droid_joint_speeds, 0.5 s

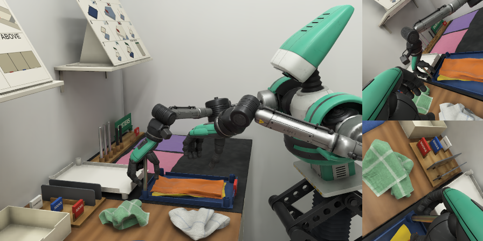R joints 93 1 -71 58 53 -84 42, 636 62 74, -20 -10 -97, 96 17 -22, 42, tips 15 19 124, 24 75 125, 6 76 125, -10 40 66, -22 39 60. L joints 76 90 -47 117 121 -58 -28, 471 255 211, 14 -21 -97, -58 78 -25, 41, tips 15 -19 124, 21 -75 125, 4 -75 125, -13 -75 122, -28 -77 110. Torso joints 168. Base. Camera 582 1177 556, -5 -97 -25, -100 5 0

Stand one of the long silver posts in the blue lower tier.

[0.17, -0.06, 0.11, -0.08, 0.06, -0.15, -0.08, 0.56, -0.002, 0.000, 0.000, 0.000, 0.000, 0.000, 0.000, 0.000, 0.000, 0.000, 0.000, 0.000, 0.000, 0.000, 0.000, 0.00, 0.00, 0.00, 0.00, 0.00, 0.00, 0.00, 0.57, 0.000, 0.000, 0.000, 0.000, 0.000, 0.000, 0.000, 0.000, 0.000, 0.000, 0.000, 0.000, 0.000, 0.000, 0.000, 0.000, 0.000, 0.000, 0.000]
